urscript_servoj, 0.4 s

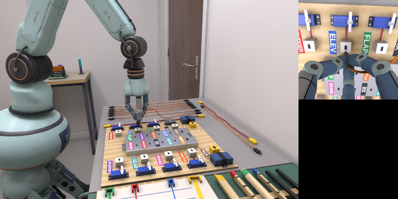R joints 22 17 120 5 35 2, 366 -152 78, 0 0 -100, 88 -47 0, 1, tips 0 -8 147, 8 3 147, -7 5 147. Torso joints 270. Base. Camera 302 -831 367, 15 94 -31, 98 -17 -4
servoj([0.3815, 0.2978, 2.0949, 0.0931, 0.6183, 0.0386])
rq_move(253)
set_thumb([0.000, -0.008, 0.147])
set_index([0.008, 0.003, 0.147])
set_middle([-0.007, 0.005, 0.147])
set_torso([0.270])
set_base([0.000, 0.000, 0.0000])

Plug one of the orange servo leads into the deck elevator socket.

servoj([0.3758, 0.3121, 2.0715, 0.0909, 0.6267, 0.5089])
rq_move(255)
set_thumb([0.000, -0.006, 0.146])
set_index([0.006, 0.004, 0.146])
set_middle([-0.006, 0.004, 0.147])
